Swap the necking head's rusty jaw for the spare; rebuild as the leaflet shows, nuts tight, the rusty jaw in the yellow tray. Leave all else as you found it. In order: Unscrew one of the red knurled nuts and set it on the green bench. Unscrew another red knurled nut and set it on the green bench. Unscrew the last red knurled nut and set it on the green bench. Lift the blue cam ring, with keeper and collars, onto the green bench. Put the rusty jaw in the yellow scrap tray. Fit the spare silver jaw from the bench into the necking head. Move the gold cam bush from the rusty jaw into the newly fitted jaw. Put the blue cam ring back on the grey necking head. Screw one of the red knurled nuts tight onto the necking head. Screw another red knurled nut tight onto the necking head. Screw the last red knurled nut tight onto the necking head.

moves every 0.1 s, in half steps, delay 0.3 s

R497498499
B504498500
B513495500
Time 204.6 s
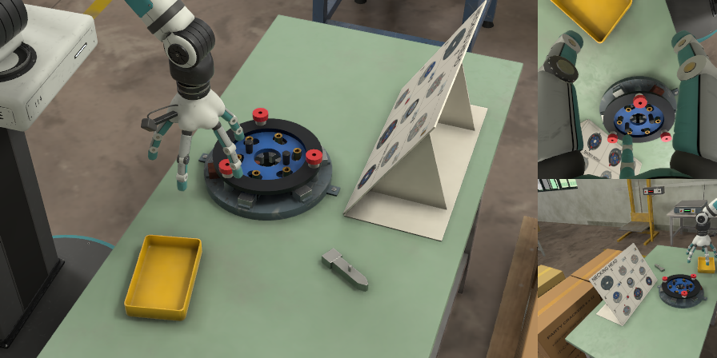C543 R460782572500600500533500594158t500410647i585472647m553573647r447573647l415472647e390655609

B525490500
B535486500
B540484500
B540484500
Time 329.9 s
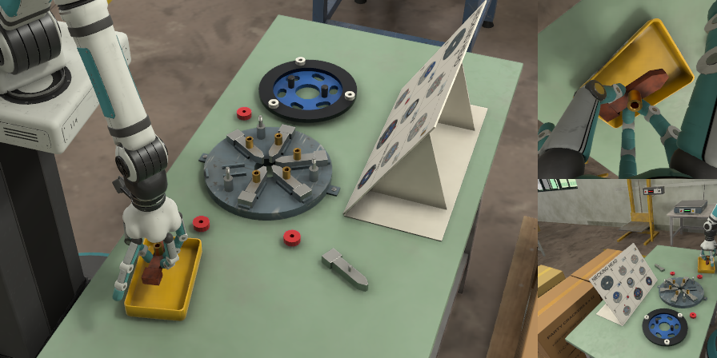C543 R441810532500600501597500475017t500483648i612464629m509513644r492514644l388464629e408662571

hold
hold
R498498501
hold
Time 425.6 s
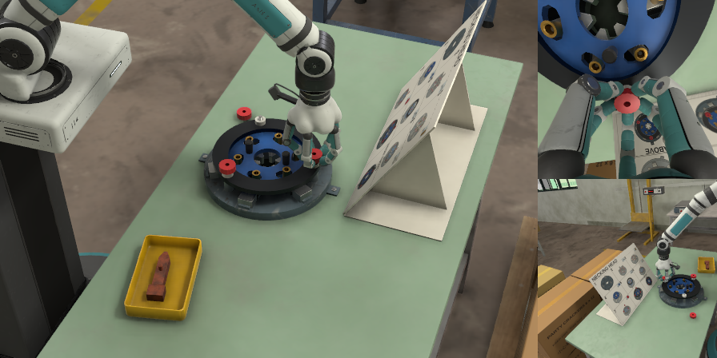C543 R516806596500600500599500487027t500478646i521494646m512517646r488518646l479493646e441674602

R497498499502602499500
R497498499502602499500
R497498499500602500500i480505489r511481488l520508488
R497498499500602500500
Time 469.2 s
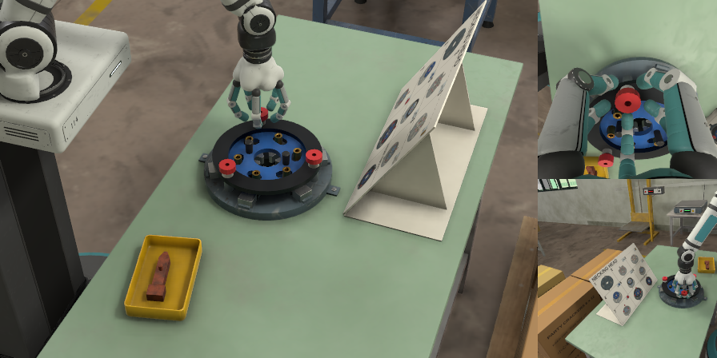C543 R489806631501600500549499413049t500467646i531489646m519526646r481526646l469490646e427663618

R499498498498396501500
R497498499500396500500
R497498499500396500500
R497498499500398500500
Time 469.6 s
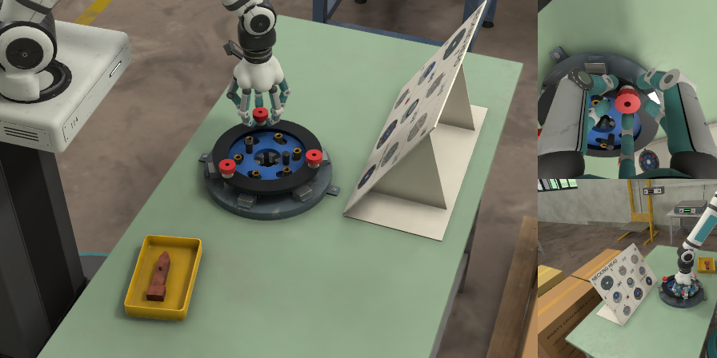C543 R489806632501600500596500473049t500467646i531489646m519526646r481526646l469490646e427663618

R497498499500398500500
R497498499500396500500
R497498499500396500500
R497498499500398500500
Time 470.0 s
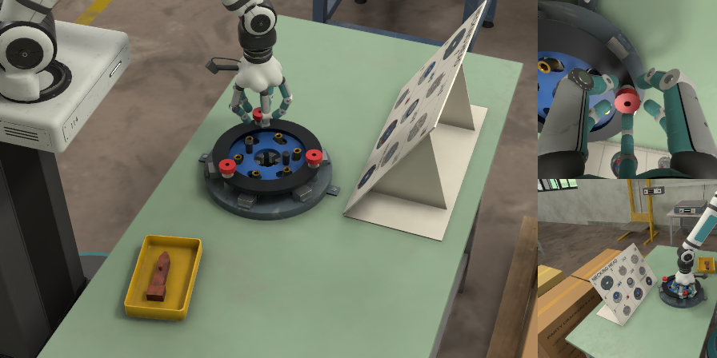C543 R489806632500600500586500551049t500467646i531489646m519526646r481526646l469490646e427663618

R497498499500398500500
R497498499500396500500
R497498499500396500500
R497498499499396498500
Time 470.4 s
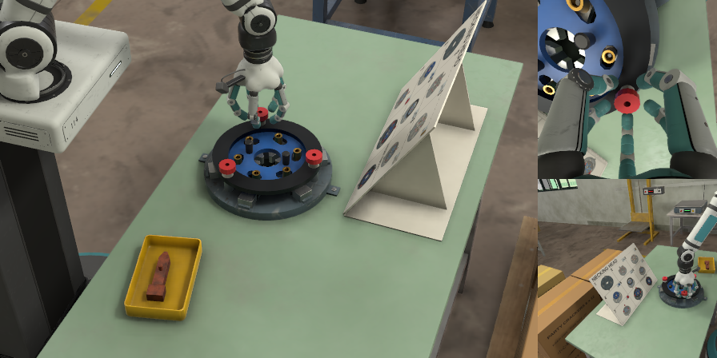C543 R489806632500600500515500599049t500467646i531489646m519526646r481526646l469490646e427663618

R497498499499398498500
R497496499500398500500
R497496499500396500500
R497498499500396500500
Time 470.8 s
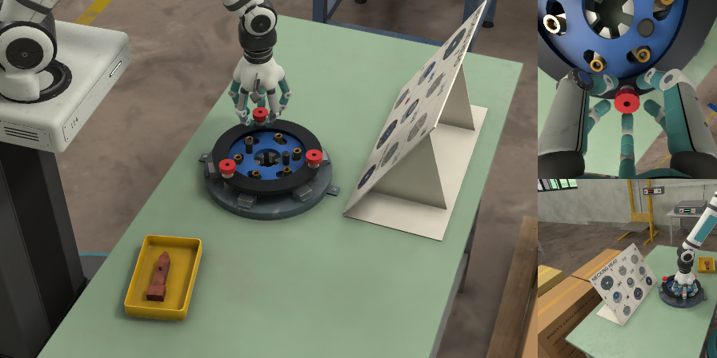C543 R489806631500600500439500580049t500467646i531489646m519526646r481526646l469490646e427663618

R497498499500424500500
R500498500500468500500
hold
R497498499
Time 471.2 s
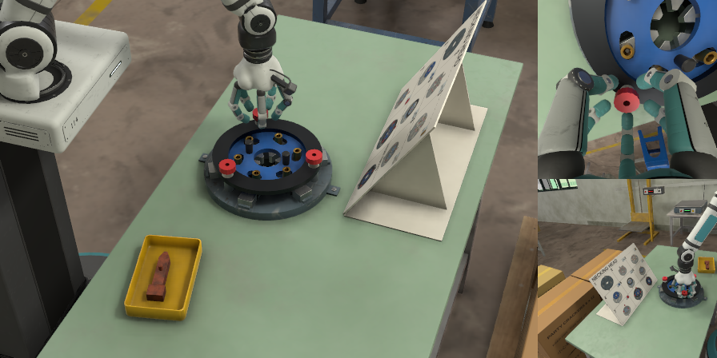C543 R489805631500600500401500513049t500467646i531489646m519526646r481526646l469490646e427663618

hold
Rt500504500i497501500m498497500r502497500l503501500
R497498499500504500500t500507500i494502500m496495500r504495500l506502500
R497498499500506500500t500510500i491503500m494492500r506492500l509503500
R497498499500506500500t500511500i489504500m493491500r507491500l511504500
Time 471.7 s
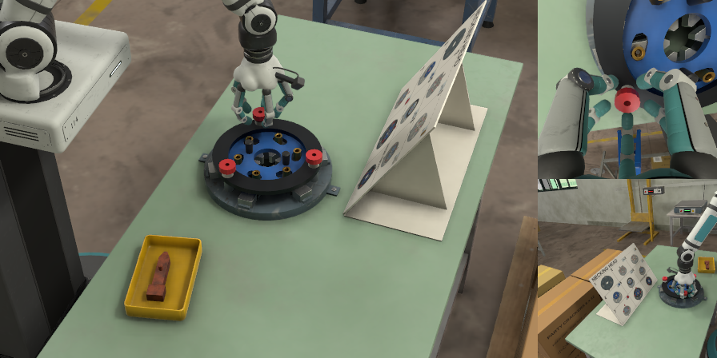C543 R489805632500600500400500498049t500468646i531489646m519526646r481526646l469490646e427663618

R497498499499506498500t500503500i494502500m496495500r503495500l506502500
R497500499500506500500t500503498i495502497m497496497r503496497l505502497
R497500499500532500500t500509494i489504493m492489492r508489492l512504492
R497500499500572500500t500516491i482507488m487484487r512484488l519506488
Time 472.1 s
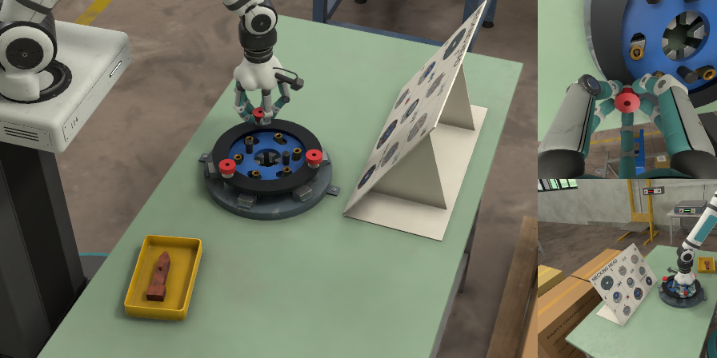C543 R489805632500600500400500502032t500476647i524492647m514519647r486520647l477492647e427663618

R497498499502596499500t500514492r511484489
R497496499502602499500i484506490
R497496499500602500500m488486490l518504490
R497496499500604500500
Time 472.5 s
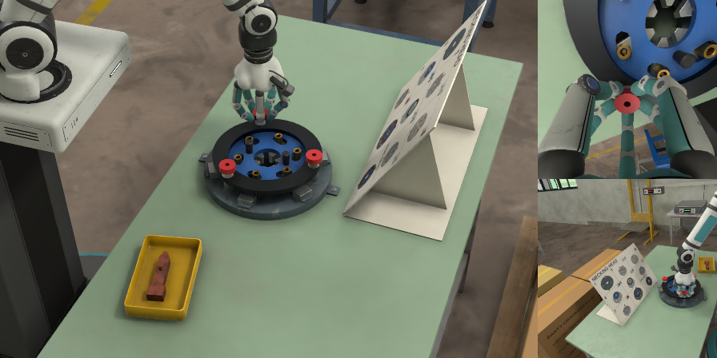C543 R489806632500600500408500539028t500478646i520493645m513517645r487518645l479494645e427663618

R497496499500604500500
R497496499500604500500
R497496499500602500500
R497496499500602500500
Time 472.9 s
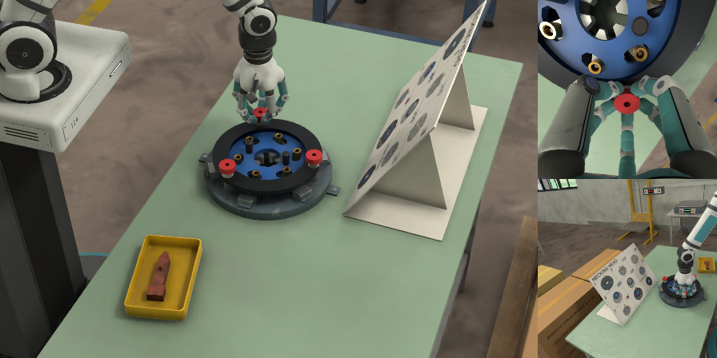C543 R489806632500600500463500593028t500478645i520493645m513517645r487518645l479493645e427663618

R497496499500604500500
R497496499500604500500
R497496499500604500500
R497496499500604500500
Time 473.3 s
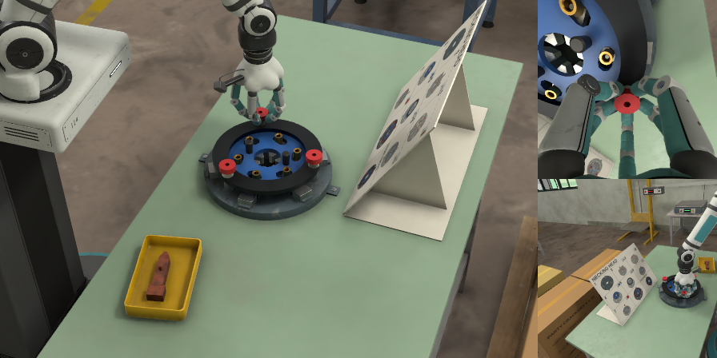C543 R489806632500600500540500592028t500478645i520493645m513517645r487518645l479493645e427663618

R497496499500604500500
R497496499502602499500
R497496499502602499500
R497496499500604500500i485505491m487486489l518503489
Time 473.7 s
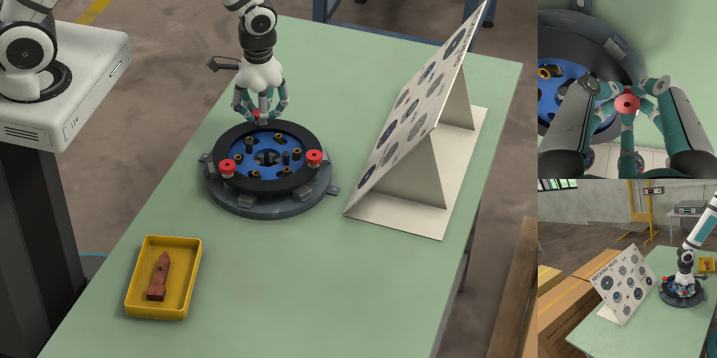C543 R489806632500600499594500535028t500478645i520493645m513517645r487518645l479493645e427663618

R497496499500604500500
R497496499500604500500
R497496497500604500500
R497496499500604500500
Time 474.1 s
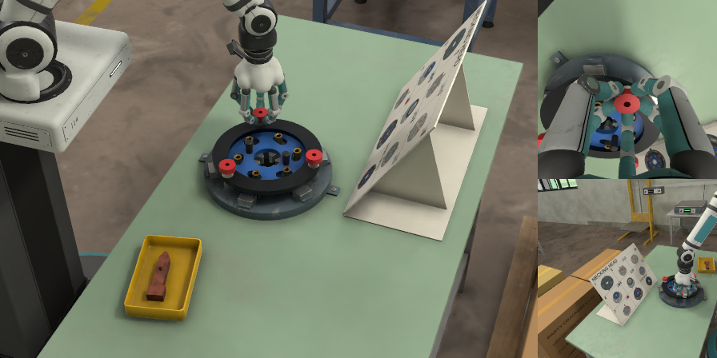C543 R489806632500600500591500458028t500478645i520493645m513517645r487518645l479493645e427663618

R496496499501604497500
R496496499501602497500
R496496499500602500500
R497496499500604500500
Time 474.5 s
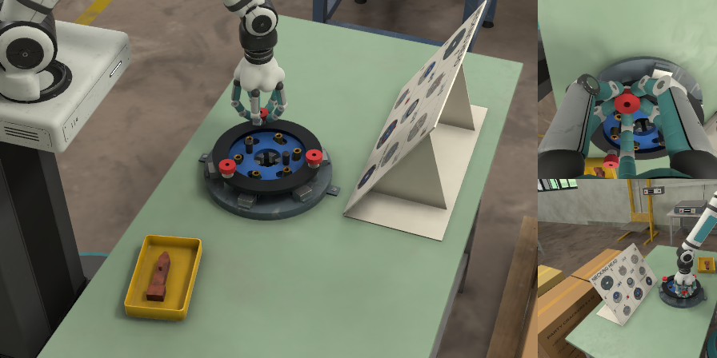C543 R489806632500600500533500406028t500478645i520493645m513517645r487517645l479493645e428663618

R497496499500604500500
R497496499500604500500
R497496499500604500500
R497496499500590500500
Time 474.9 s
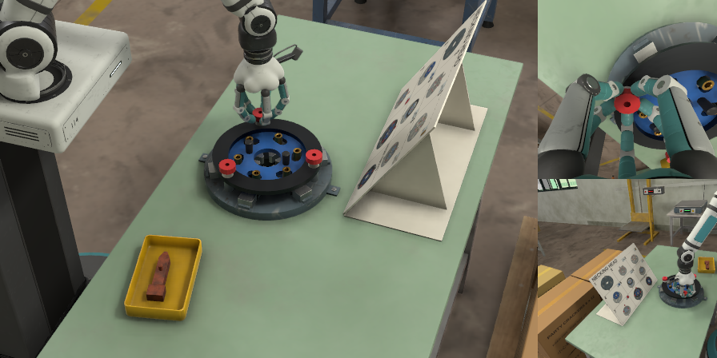C543 R489806631500600500465500406028t500478645i520493645m513517645r487517645l479493645e427663618

R497496499500550500500
hold
hold
hold
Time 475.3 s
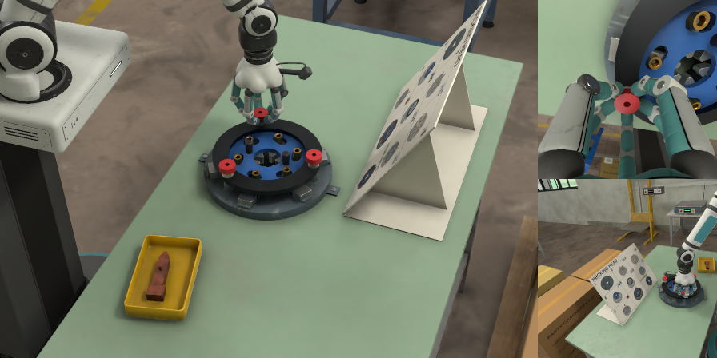C543 R489806631500600500408500460028t500478645i520493645m513517645r487517645l479493645e428663618

hold
Ri485504492r512485489l518504491
R497494499
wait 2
Rt500509495i490503495m492491494r508490493l512503494
R497494499499498498500t500502499i498501499m498498499r502498499l503501499
Rt500499500i501500500m500501500r500501500l499500500
R497494499500496500500
R497496499m500500499r500500499
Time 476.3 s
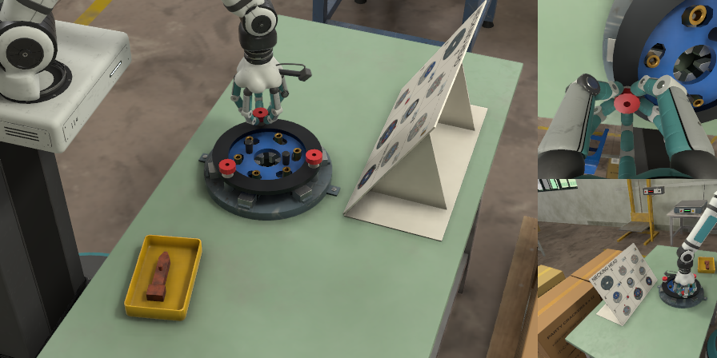C543 R489806631500600500408500461028t500478645i520493645m513517645r487517645l479493645e427663618

R497496499500496500500t500500499i500500499m500500499r500500499l499500499
Rt500497500i503499500m502503500r498503500l497499500
R497498499502496499500t500493500i508497500m505506500r496507500l493498500
Rt500493501i508498501m505506501r496506501l494498501
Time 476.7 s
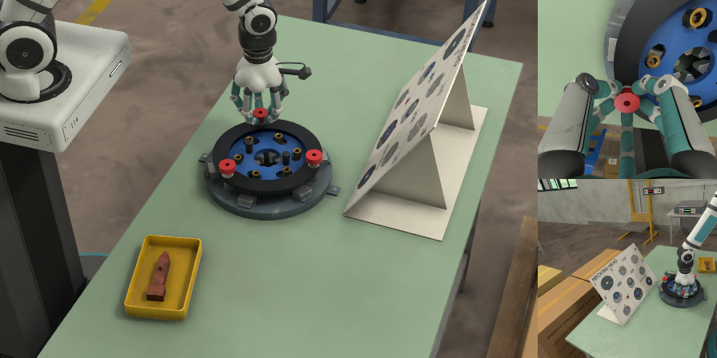C543 R489806631500600499409500459032t500476646i522493645m514519646r486519646l477492646e427663618

R497498499500490500500i505498501l495499501
R498498501500454500500
R498498501500416500500i501500501
R497498499500400500500
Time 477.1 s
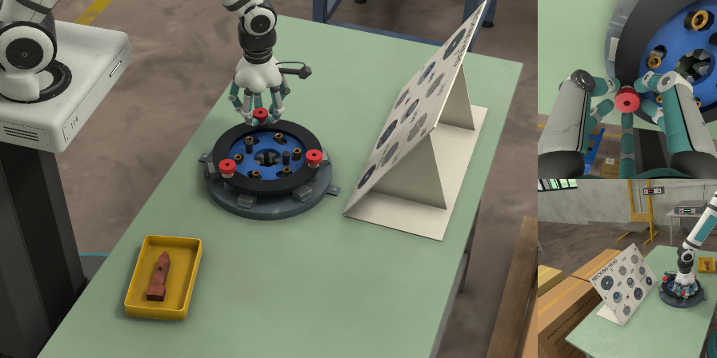C543 R489806631500600500410500457043t500470646i528491645m517523645r483524646l472491646e427663618

R497498499500398500500
R497498499500396500500
R497498499500396500500
R497498499500398500500
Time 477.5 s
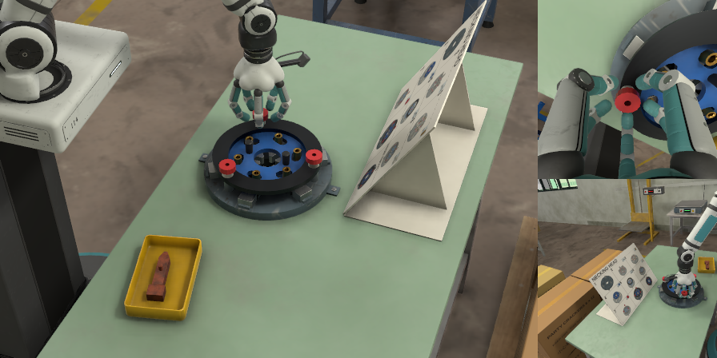C543 R489806632500600500445500417047t500468647i530490646m519525646r482525646l470490646e427663618

R497498499500398500500
R497498499500396500500
R497498499500396500500
R497498499500396500500
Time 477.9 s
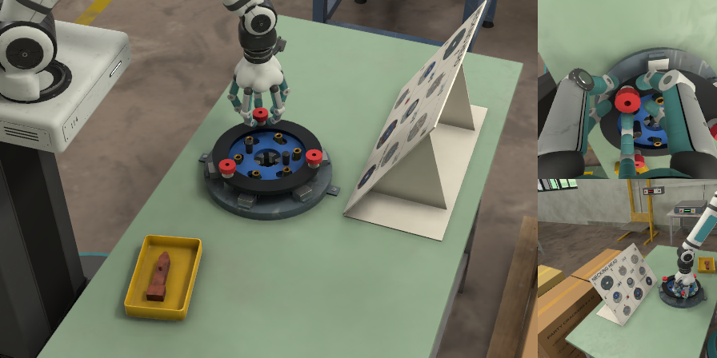C543 R489806632500600500521500402047t500468647i531490647m519525646r482525646l470490646e427663618

R497498499500396500500
R497498499500398500500
R497498499500398500500
R497498499500396500500
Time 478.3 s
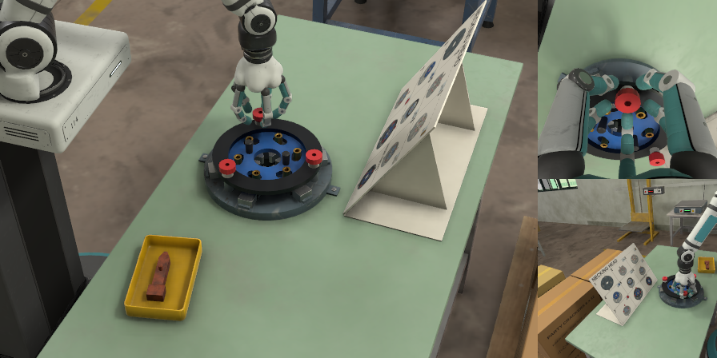C543 R489806632500600500585500447047t500468647i531490647m519525646r482525646l470490646e427663618

R499498498500396500500
R499498498500398500500
R497498499500398500500
R497498499500396500500
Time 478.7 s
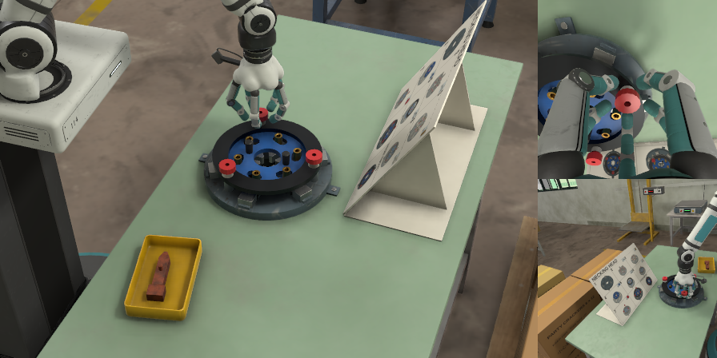C543 R489806632500600500597500523047t500468647i531490647m519525646r482525646l470490646e427663618

R497498499500396500500
R497498499500398500500
R497498499500398500500
R497498499500396500500
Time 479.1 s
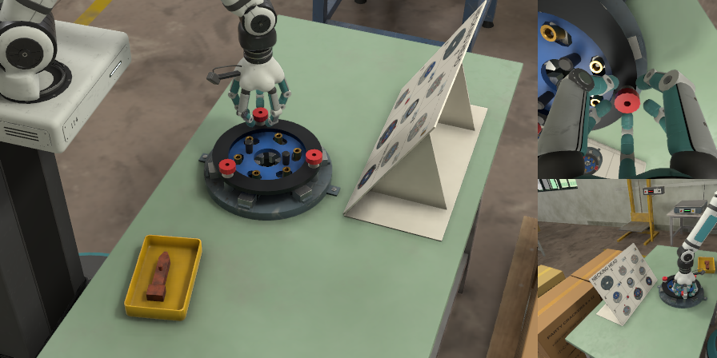C543 R489806632500600500560500580047t500468647i531490647m519525646r482525646l470490646e427663618

R497498499500396500500
R497498499499396498500
R497498499499396498500
R497496499500398500500
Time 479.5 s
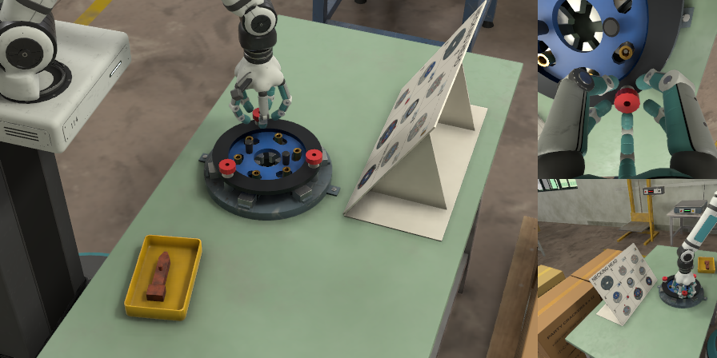C543 R489806631500600500485500599047t500468647i531490647m519525646r482525646l470490646e427663618

R497498499500398500500
R497498499500398500500
R497498499500424500500
R498498501500466500500
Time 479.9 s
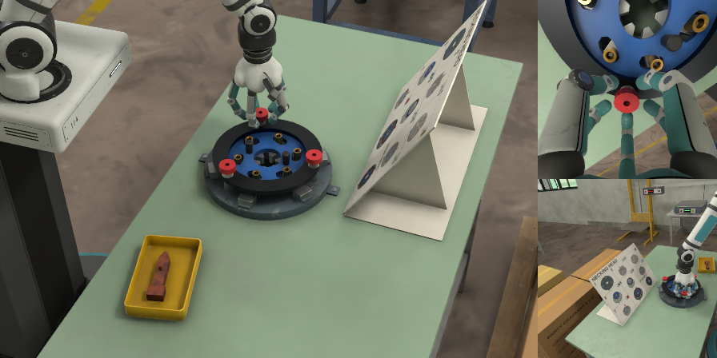C543 R489806631500600500419500558047t500468647i531490647m519525646r482525646l470490646e427663618

hold
R497498499
hold
hold
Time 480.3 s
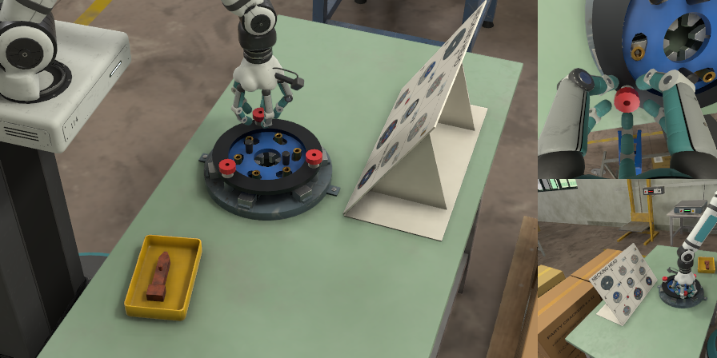C543 R489806631500600500400500499047t500468647i531490647m519525646r482525646l470490646e427663618

hold
R497500499
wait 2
Rm500501500
R497498499500502500500t500504500i496501500m498498500r502498500l503501500
R499498498500504500500t500507500i493502500m496495500r504495500l507502500
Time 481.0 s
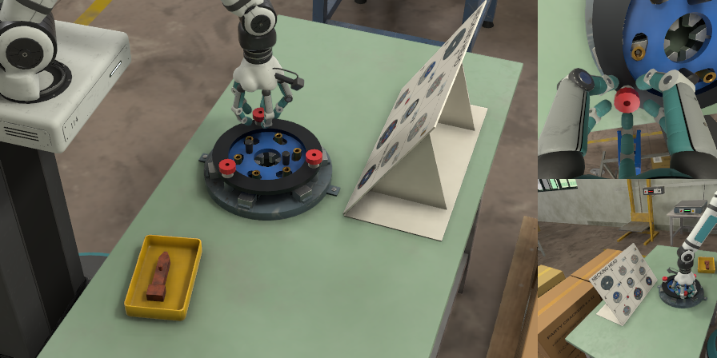C543 R489806632500600500400500498047t500468647i531490647m519525646r482525646l470490646e427663618

R499498498500506500500t500510500i490503500m494492500r506492500l510503500
R497498499500506500500t500511500i489504500m493491500r507491500l511503500
R497498499502506499500t500502499i497501499m499498499r501498499l503501499
R497498499502512499500t500508496i489504494m494492495r506491494l511503494
R496498499500546500500t500515491i479506487m488484488r512482487l520506487
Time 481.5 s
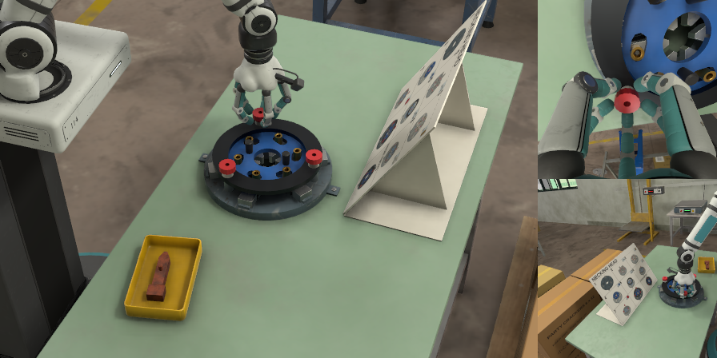C543 R489806631500600500400500501036t500474647i525492647m516522646r485521646l475492647e427663618

R497498499500584500500i481506489m489485490r511484489l519506489
R497496499500600500500t500515492i480506488m489486490r511484489l519506489
R497496499500604500500t500517490i477507485m486483487r514481486l523507486
R497496499500604500500t500519489i474508483m485480485r516479484l525508484
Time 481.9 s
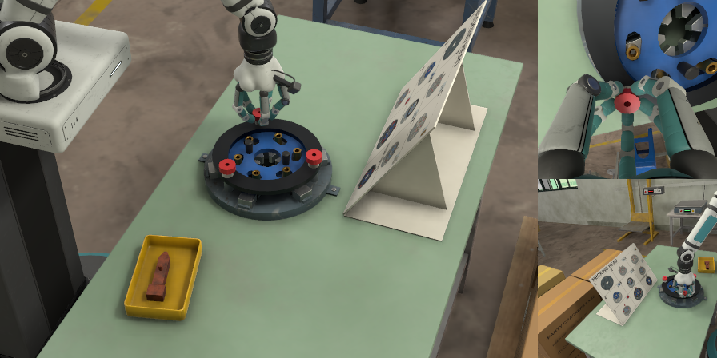C543 R489806631500600500401500511029t500477646i521493646m513518645r487519646l479493646e427663618

R497496499500604500500
R497494499500604500500
R497494499500604500500m484481485l525507484
R497494499500602500500
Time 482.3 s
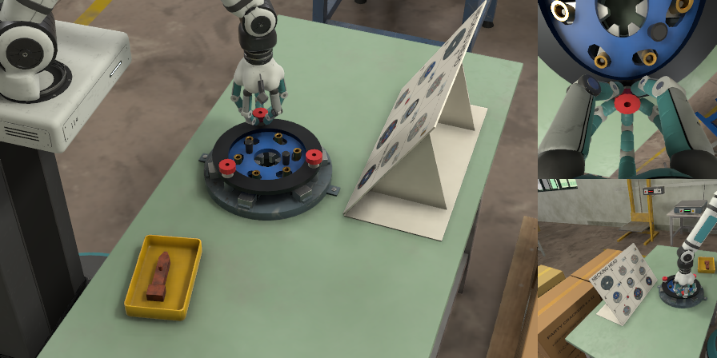C543 R489806631500600500444500583027t500478646i520494646m513517645r487518645l480494645e428663618

R497494499500602500500
R497494499500604500500
R497494499500604500500
R497494499500604500500
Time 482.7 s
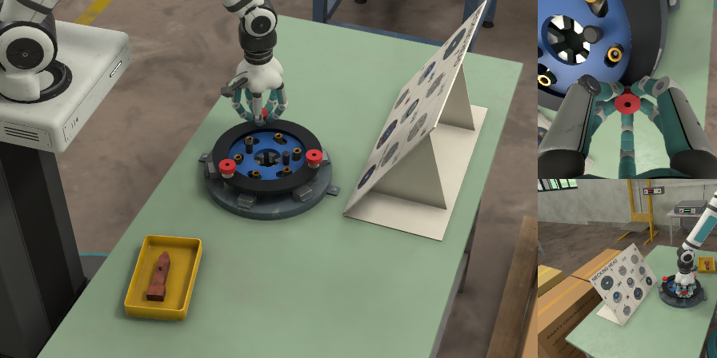C543 R489806631500600500510500599027t500479646i520494646m513517645r487518645l480494645e427663618

R497494499500604500500
R497494499499604498500
R497494499499602498500
R497494499502602499500
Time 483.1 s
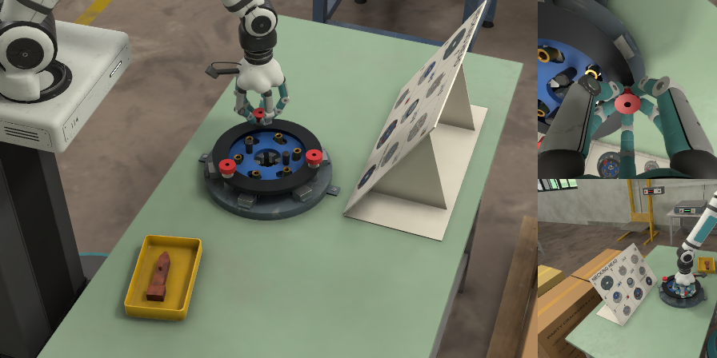C543 R489806631500600500584500554027t500479646i520494646m513517645r487518645l480494645e428663618

R497494499502604499500
R497494499500604500500
R497494499500604500500
R497494499500604500500
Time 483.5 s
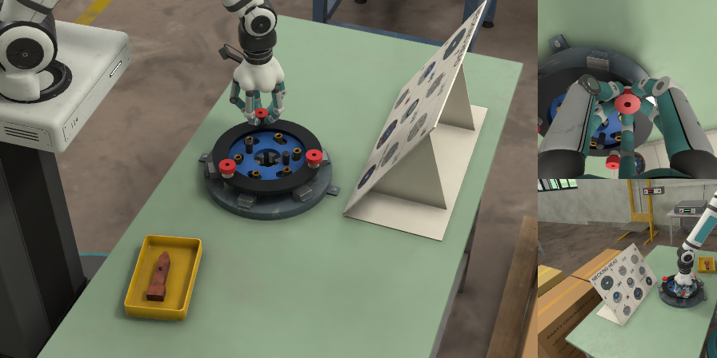C543 R489806632500600500598500479027t500479646i520494646m513517645r487518645l480494645e428663618

R497494499500604500500
R497494499499602498500i474506483l525507484
R497494499499602498500
R497494499502604499500
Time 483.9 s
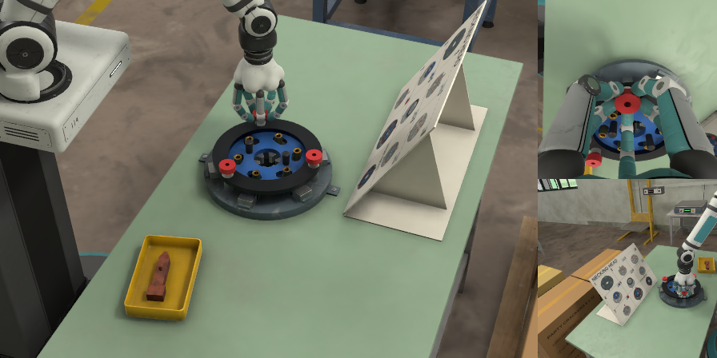C543 R489806632500600500561500421027t500479646i521494646m513517645r487518645l480494645e428663618

R497494499502604499500
R497494499500604500500
R497494499500604500500
R497494499500602500500t500515491i479506487m486486489r513483488l521504488
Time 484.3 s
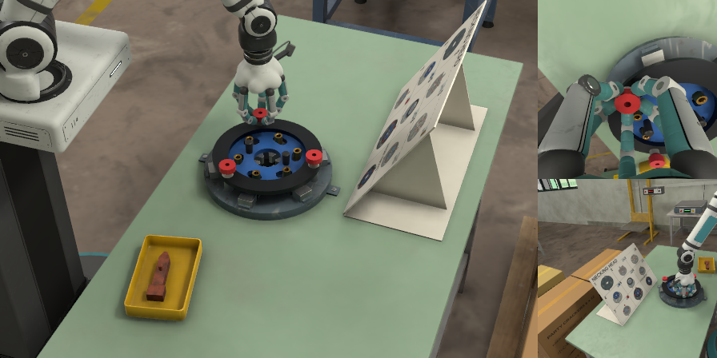C543 R489806632500600500477500403027t500478646i520493646m513517645r487517645l480494645e428663618

R497494499500576500500t500513493i483506490m487489491r509485490l518502490
R497494499500534500500t500514492i482508489m484489490r508483490l520500489
Rt500516491i479510487m482487488r509480488l523500487
Rt500518489i477511484m480485486r511478485l525501485
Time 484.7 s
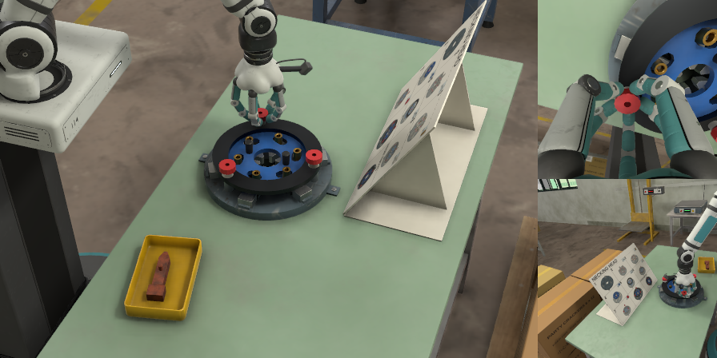C543 R489806632500600500414500448027t500478646i520491646m515516645r489519645l479496645e428663618

Rt500519489i476512483m480484485r512477484l527501484
Rm480484485
R497492499m479485485r511477484
R497490499
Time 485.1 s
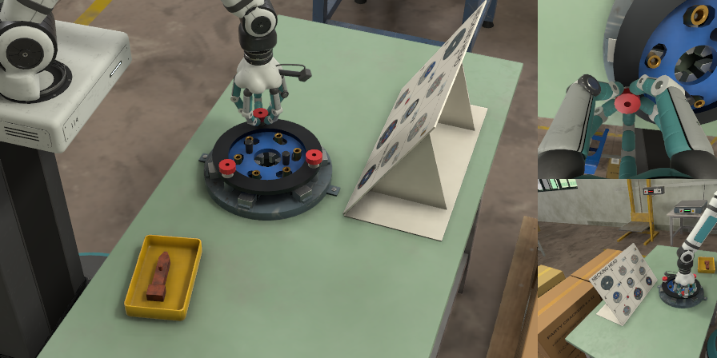C543 R489806632500600500408500461027t500478646i520491646m515516645r489519645l479495645e428663618

Ri476512483l527500484
hold
hold
R497498499500500500500
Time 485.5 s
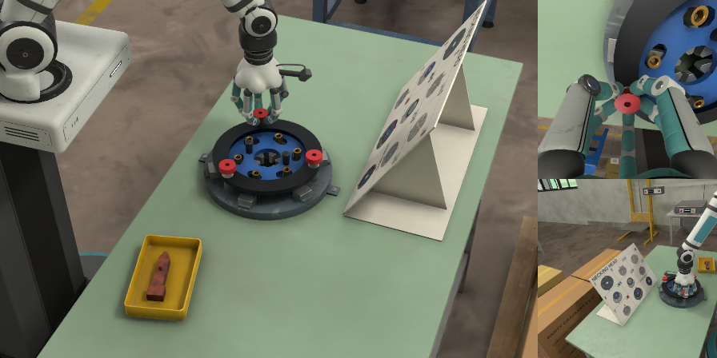C543 R489806632500600500408500461027t500478645i520492645m514516645r489518645l480495645e428663618

hold
Ri476512484m479485485r511476484l527499484
hold
Rt500515491i480510487m485486488r510481488l522502487
